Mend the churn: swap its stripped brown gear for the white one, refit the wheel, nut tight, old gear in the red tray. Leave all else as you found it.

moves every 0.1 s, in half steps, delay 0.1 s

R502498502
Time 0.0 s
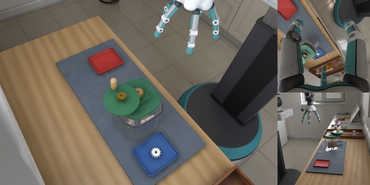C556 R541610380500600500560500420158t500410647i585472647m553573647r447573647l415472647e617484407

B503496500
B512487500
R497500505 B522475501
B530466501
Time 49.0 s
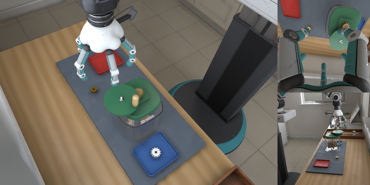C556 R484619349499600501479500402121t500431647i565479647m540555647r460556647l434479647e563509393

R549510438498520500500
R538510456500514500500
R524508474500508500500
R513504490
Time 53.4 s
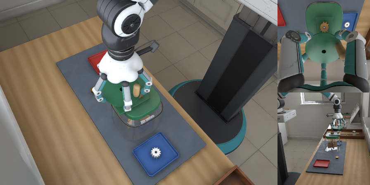C556 R495628337500600500464500407099t500441646i557482646m534547646r467546647l446482646e566510385

R513484589500518500500
R515488601500522500500
R516492607500524500500
R518496609502524500500
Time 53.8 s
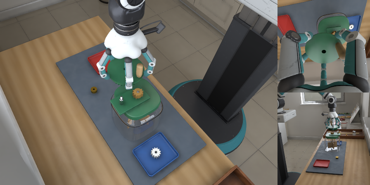C556 R498625354500600500452499412099t500441646i557482646m534547646r467546647l446482646e570502394

R518510605502524500500
R514532597500528500500
R512556581500530498500t500526495i457512487r525467487l540514487
R511576563502528498500
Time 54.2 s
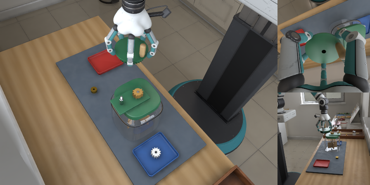C556 R501628376499600500436499423099t500441646i557482646m534547646r467546647l446482646e572497404

R508592543502526500500
R506598527500524502500
R505600521500524500500
R505600519500522500500
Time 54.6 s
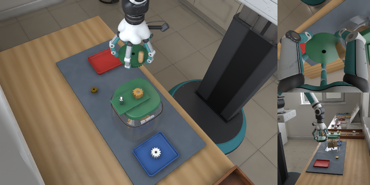C556 R503648387500600500422500438099t500441646i557481646m534547646r467546646l446482646e562505405

R505596518500522502500
R504590516500520502500
R504574512500514500500
R503554508500508500500
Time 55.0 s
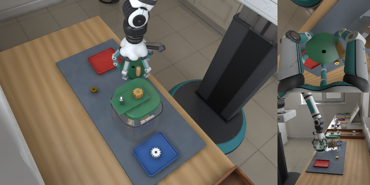C556 R503671390500600500412500452099t500441646i557481646m534547646r467546646l446482646e551519404

R503536504
R502526502
R502522502
R500520500
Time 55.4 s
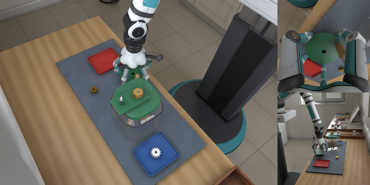C556 R504681391500600500411501455099t500441646i557481646m534547646r467546646l446482646e547527403

R500512500
hold
R502496502
hold
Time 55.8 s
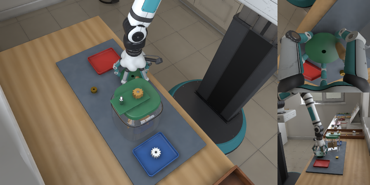C556 R504685391500600500411500455099t500441646i557481646m534547646r467546646l446482646e545530403

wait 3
R502498500
hold
R502496500
hold
hold
R502500500t500513498i477507496m486482496r513482496l521507496
Rt500501500i500500501m500500501r500500501l500500501
Rt500499500i501500500m500501500r500501500l499500500
Rm500501500r500501500
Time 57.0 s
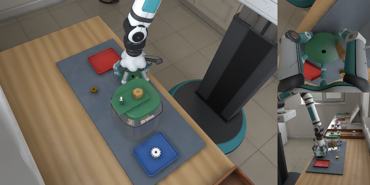C556 R504685391500600500411500455102t500440646i558481647m535548647r466547647l444481647e545530402

Rt500499500m500500499
Ri501500500m501500500r500501500l500501500
Rt500496500i504499500m503503500r498504500l496499500
Rt500492500i508497500m505507500r494508500l491497500
Rt500491500i509497500m505508500r493509500l489496500
Rt500495500i505498500r495506500l493498500
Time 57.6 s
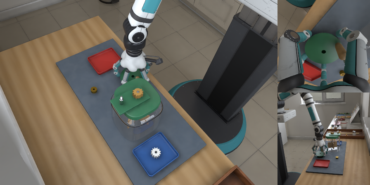C556 R504685391500600500411500455111t500435647i562480647m538551647r463551647l440480647e545530402

Rr498502500
hold
hold
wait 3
R500482502t500505500i497501500m498497500r502498500l503501500
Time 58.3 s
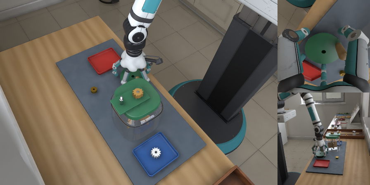C556 R504685391500600500411500455124t500430647i567478647m541557647r459557647l433478647e545530402

R500466502t500509500i494502500m496494500r504495500l506502500
R502454502t500512500i491503500m494492500r505492500l509503500
R502452502i489504500m493491500r506491500l511503500
R502450500t500505500i489504500m493491500r507491500l511504500
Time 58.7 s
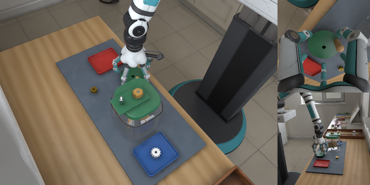C556 R504677391500600500411500455108t500440647i560480647m537551647r463551647l440481647e548525403

R502448500t500503500i489504500m493490500r507491500l511504500
R501442494t500503500i489504500m493490500r507491500l511504500
R502436486t500506500i489504500m493490500r507490500l511503500
R502424473500496500500t500508500i489504500m493490500r507490500l512503500
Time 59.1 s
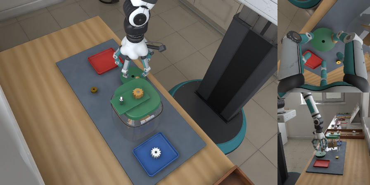C556 R504666390500600500411500455087t500445647i548485647m529540647r471541647l453485647e553516404

R505414463500494500500t500510500i488504500m493490500r507490500l512504500
R506410457500496500500t500511500i488504500m493490500r507490500l512504500
R505410455500496500500t500512500i488503500m494491500r507490500l511504500
R505410455500494500500t500512500i495501500m497496500r503495500l505502500
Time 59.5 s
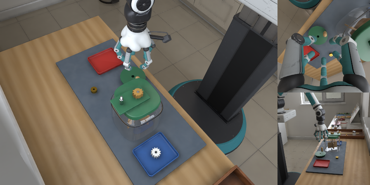C556 R504647381499600500412500452060t500457647i534489647m521528647r479529647l466489647e562505403

R505414453500494498500t500511500i495501500m497497500r503496500l504501500
R506422443500494498500t500503499i493502498m496495498r504494498l507502498
R506434430500494500500t500511495i481506492m488484492r512484492l519506492
R508452418498494500500t500502500i500501500m500499500r501500500l501500500
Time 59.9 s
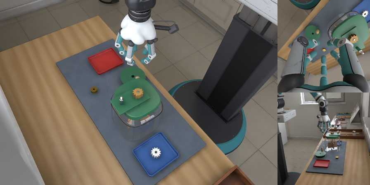C556 R505629369500600501415500448043t500467646i526491646m516523646r483523646l473491646e572497401

R507470410498494498500t500506499i495502498m497495498r504495498l506502498
R508490416500494498500t500511496i489504494m493491494r507491494l511504494
R508504428500496500500t500499501i506498502m504506502r496505502l494498502
R507508448498498500500
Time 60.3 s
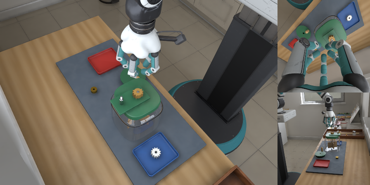C556 R507624350500600501417500444020t500478643i515495641m509513641r491513641l485495641e575498394

R503506467498498500500t500492504
R502502488
R502500498l497499501
hold
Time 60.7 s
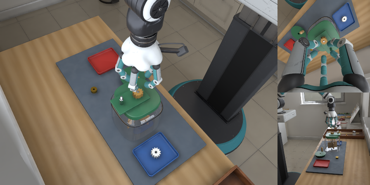C556 R507626344500600500417500444042t500471647i527491646m517524646r483523646l473491646e574501390

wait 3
R499498504
hold
R501498504
hold
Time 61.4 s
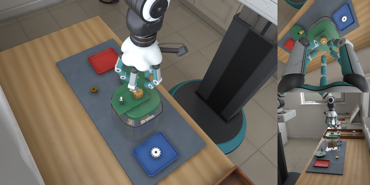C556 R507626344500600500417500444042t500470647i528491646m517524646r483523646l472491647e574501390

hold
R501514504
R503530504
R502546502
R500554500
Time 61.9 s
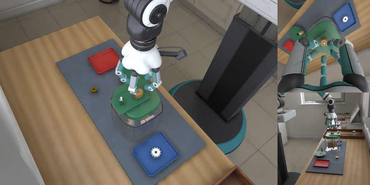C556 R507631344500600500417500444042t500470647i528491646m517524646r483523646l472491647e572502389

R500550502
R501538504
R503528504
R503522504
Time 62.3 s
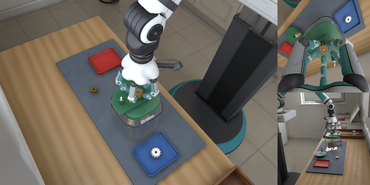C556 R507641344500600500417500444042t500470647i528491646m517524646r483523646l472491647e568507386

R500512502
hold
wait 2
Rt500504500i497501500m499498500r502497500l503501500
Rt500507500i494502500m497495500r504495500l507502500
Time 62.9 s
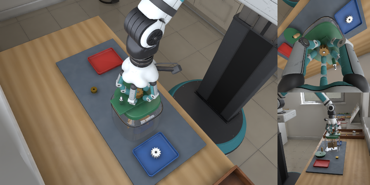C556 R507643344500600500417500444042t500470647i528491646m517524646r483523646l472491647e567509385

Rt500510500i491503500m495493500r506492500l510503500
Rt500505500i496501500m494492500r503496500l505502500
Rt500505500i495501500m497497500r503496500l506502500
Rt500501499i499500499m500500499r501498499l502501499
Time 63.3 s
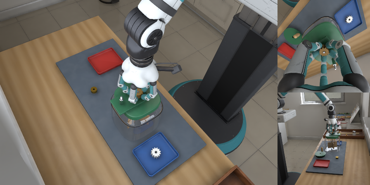C556 R507643344500600500417500444028t500479647i521493647m514518647r487518647l479493647e567509385

Rt500507497i491503496m496494496r506492496l509503496
Rt500512493i484505491m490487491r510486490l516505490
Rt500516491i479507488m487483488r513482487l521507487
Rt500515492m488484489
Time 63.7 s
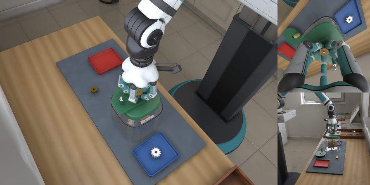C556 R507643344500600500417500444025t500480646i520494646m513517646r488517647l481494646e567509385

R500488502l518506489
R500472502
R499458506
R496452513500502500500
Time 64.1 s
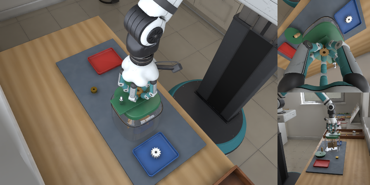C556 R507641344500600500417500444024t500481646i520494646m512517645r488516646l482494646e568508386

R487460532500506500500
R472476557500512500500
R461492581500516500500
R455504594500518500500m490483489
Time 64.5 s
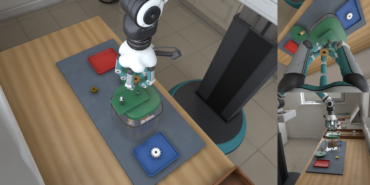C556 R504633350500600500415500448024t500481646i520494646m512517645r488516646l482494646e570503391

R454514598500520500500
R454524596500522500500
R455536592500520500500
R457546589502520500500
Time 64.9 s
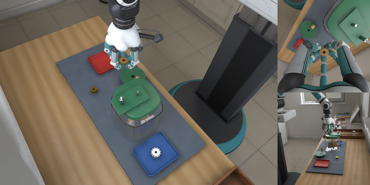C556 R494636371500600500408500461024t500481646i520494646m513517645r488516646l482494646e564505400

R458550587502520500500
R460552585500520502500
R460554585500520502500
R460556585500520502500
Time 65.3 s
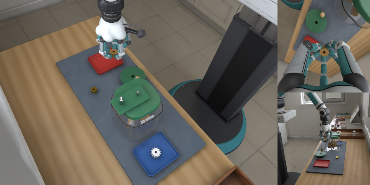C556 R484647390500600500403500476024t500481646i520494646m513517645r488516646l482494646e555513407

R461552579500518502500
R466546572500516502500
R472538559502514502500
R482526541502510500500i479505488r513484489
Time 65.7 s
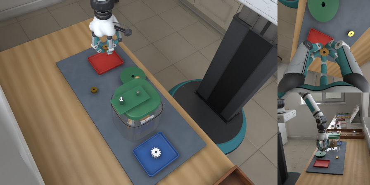C556 R476659407500600500401500489024t500481646i520494646m513517645r488516646l482494646e546523415

R491514524500506500500
hold
R502498502500500502500
hold
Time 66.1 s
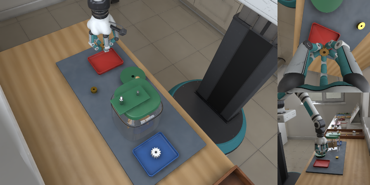C556 R473664414501600500400501495024t500481646i520493646m513517645r489516646l482494646e544527419

hold
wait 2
R502496498i480507488l518505490
hold
R502498498
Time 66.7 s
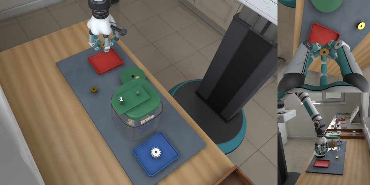C556 R473663413500600500400500494024t500481646i520493646m513517645r489516646l482494646e544527418

hold
hold
R503512506
R503530510
R503552510
